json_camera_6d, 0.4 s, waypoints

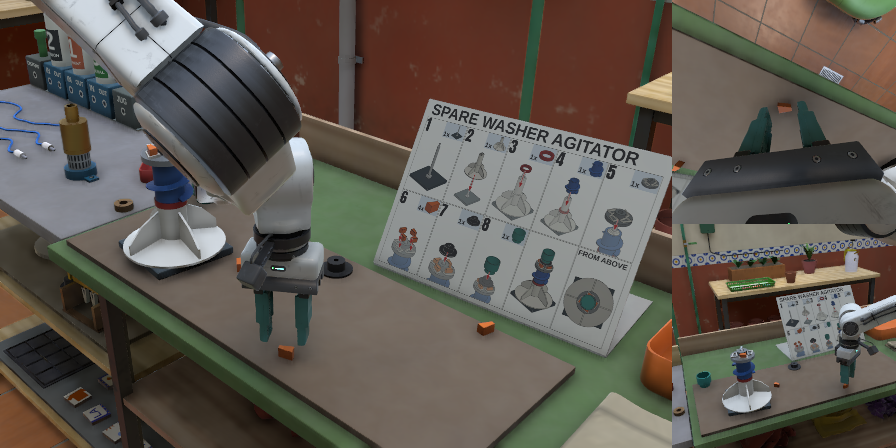R -67 138 997, -1 89 46, -99 -8 14, 38. Base. Camera 635, 1 -89 -46
{"arm": {"position": [-0.067, 0.138, 0.997], "rotation": [-0.160, 0.448, -0.879, -0.987, -0.081, 0.138], "gripper": 0.038}, "base": [0.000, 0.000, 0.000]}

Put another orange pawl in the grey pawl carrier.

{"arm": {"position": [-0.067, 0.154, 1.006], "rotation": [-0.160, 0.448, -0.879, -0.987, -0.081, 0.139], "gripper": 0.038}, "base": [0.000, 0.000, 0.000]}
